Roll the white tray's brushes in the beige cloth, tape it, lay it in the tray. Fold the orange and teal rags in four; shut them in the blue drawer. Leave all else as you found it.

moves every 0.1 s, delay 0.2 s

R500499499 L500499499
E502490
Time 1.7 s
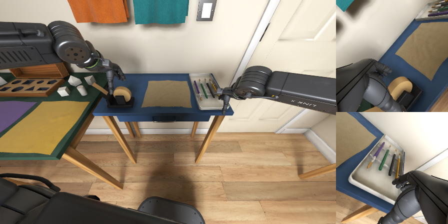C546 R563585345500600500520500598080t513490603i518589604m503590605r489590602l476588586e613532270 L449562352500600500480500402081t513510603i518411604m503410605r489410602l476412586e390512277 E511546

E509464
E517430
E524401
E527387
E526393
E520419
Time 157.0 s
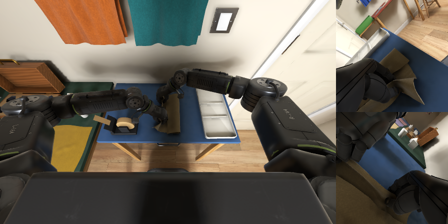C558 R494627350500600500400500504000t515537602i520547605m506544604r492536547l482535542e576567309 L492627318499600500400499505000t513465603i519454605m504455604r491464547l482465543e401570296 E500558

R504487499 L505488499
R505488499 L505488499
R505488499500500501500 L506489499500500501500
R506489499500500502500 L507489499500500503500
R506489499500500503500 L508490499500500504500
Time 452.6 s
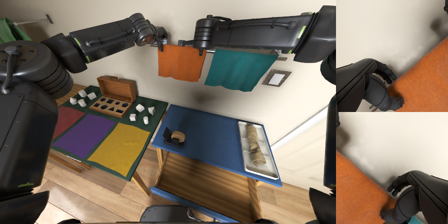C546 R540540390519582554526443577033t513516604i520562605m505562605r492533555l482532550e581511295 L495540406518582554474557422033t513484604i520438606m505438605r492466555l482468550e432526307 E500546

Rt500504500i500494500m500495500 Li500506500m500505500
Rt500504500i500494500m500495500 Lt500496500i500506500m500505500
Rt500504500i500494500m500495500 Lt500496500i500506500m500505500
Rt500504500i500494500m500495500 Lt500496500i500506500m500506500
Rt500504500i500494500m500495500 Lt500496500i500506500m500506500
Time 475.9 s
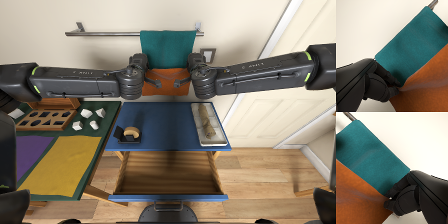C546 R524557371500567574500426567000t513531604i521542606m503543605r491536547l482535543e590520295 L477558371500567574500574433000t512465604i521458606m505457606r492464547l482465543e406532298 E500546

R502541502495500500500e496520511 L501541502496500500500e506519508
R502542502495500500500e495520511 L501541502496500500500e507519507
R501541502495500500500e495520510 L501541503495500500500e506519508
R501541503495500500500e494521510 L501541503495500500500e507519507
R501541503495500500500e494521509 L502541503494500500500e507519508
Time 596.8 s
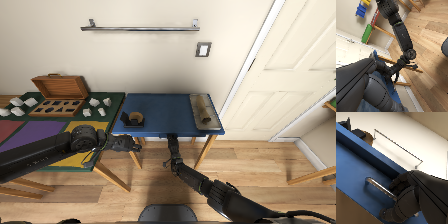C545 R502663352478529593493404529040t513515605i520573605m505562605r492534558l482533550e550622265 L457620310500595531400500499070t512502605i519420606m505419606r492466555l482467550e375568255 E500546

Ri500497500m501522499
Ri500495500r500500502
Ri500493500
Rt500495500i500498500m501528498
R500495499t500489500i499506500m501535495r499500501
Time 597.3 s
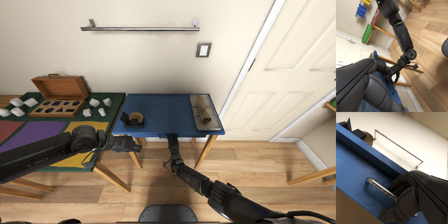C546 R502663352478530593493404529038t513515605i520569606m505563606r492534558l482533550e551622264 L457620310500595531400500499070t512502605i519420606m505419606r492466555l482467550e375568255 E500546

R501495493t500484500i499512500m502541492
R501494484t500482500i500516500m502547490r500499499e512506483
R501492475t500484499i500515499m501548488
R501489466t500490498i500510498m501543486
R503489462m500533486r500500498
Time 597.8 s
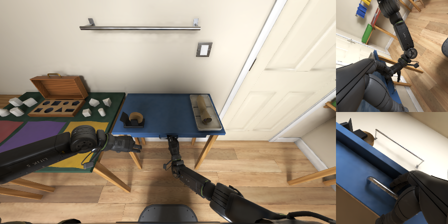C546 R502664346478531592493405530077t513494605i520585606m506583607r491533558l482533550e553623258 L457621309500595530400500499070t512502605i519420606m505419606r492466555l482467550e375568253 E500546

R504491463500500500500
R507494466497499499500
R509496467495499498500m499489505
R511494467493499498500m499478510
R512491467493498498500m499478510
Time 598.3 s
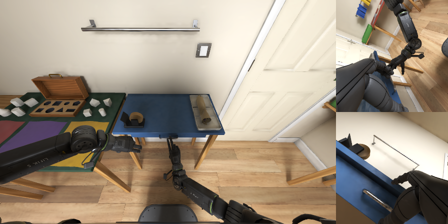C546 R504660331477534591492406533080t513490603i520588605m506608598r491533556l482533550e564626247 L457621310500595531400500499070t512502605i519420606m505419606r492466555l482467550e375568255 E500546

R512489468492498498500m500487504
R511489472492498498500
R510490477493498498500
R508493483495499499500e513495479
R505495488497499499500
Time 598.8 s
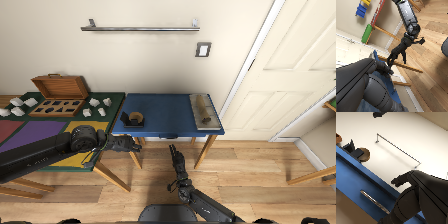C545 R509657319476545586488411543080t513490603i520588605m505590605r491533556l482533550e576624233 L457621310500595531400500499070t512502605i519420606m505419606r492466555l482467550e375568255 E500546

R503497493
hold
hold
hold
hold
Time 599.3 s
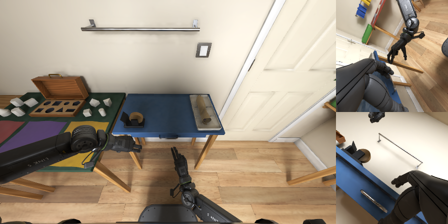C545 R510656317476547585487412545080t513490603i520588605m505590605r491533556l482533550e578623229 L457621310500595531400500499070t512502605i519420606m505419606r492466555l482467550e375568255 E500546

hold
hold
hold
hold
hold
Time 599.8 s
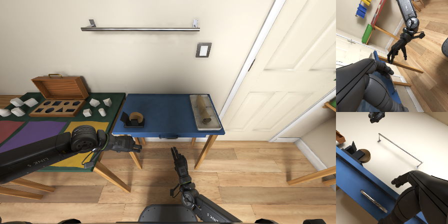C545 R510656317476547585487412545080t513490603i520588605m505590605r491533556l482533550e578623230 L457621310500595531400500499070t512502605i519420606m505419606r492466555l482467550e375568255 E500546

hold
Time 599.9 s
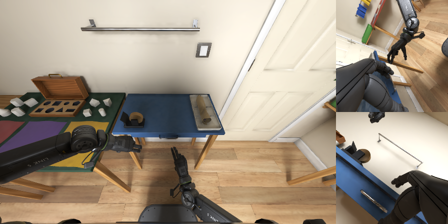C545 R510656317476547585487412545080t513490603i520588605m505590605r491533556l482533550e578623230 L457621310500595531400500499070t512502605i519420606m505419606r492466555l482467550e375568255 E500546

hold
hold
hold
hold
hold
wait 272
done
